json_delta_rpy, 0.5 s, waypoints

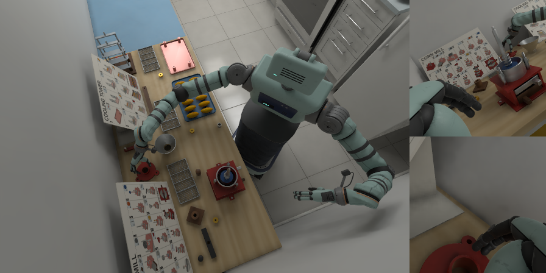R 720 -398 37, 15 38 -91, 93 -36 0, 52, tips 13 8 105, 17 69 105, 3 75 105. L 438 270 182, -5 -41 -91, -75 62 -24, 63, tips 12 -2 105, 18 -77 106, 3 -77 105. Base. Camera 743 21 1047, -31 -24 -92, -55 83 -3

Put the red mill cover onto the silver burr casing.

{"right": {"position": {"x": 2.2, "y": 5.8, "z": -14.1}, "rotation": {"roll": -0.1, "pitch": 0.0, "yaw": -0.1}, "grip": 0.67, "thumb": {"thumb_x": 0.0, "thumb_y": -1.9, "thumb_z": 0.0}, "index": {"index_x": 0.0, "index_y": 3.3, "index_z": 0.0}, "middle": {"middle_x": 0.0, "middle_y": -3.4, "middle_z": 0.0}}, "left": {"position": {"x": -0.1, "y": 0.1, "z": -0.1}, "thumb": {"thumb_x": 0.0, "thumb_y": -0.2, "thumb_z": 0.0}, "index": {"index_x": -0.1, "index_y": -0.7, "index_z": -0.1}, "middle": {"middle_x": 0.0, "middle_y": 0.2, "middle_z": 0.0}}}
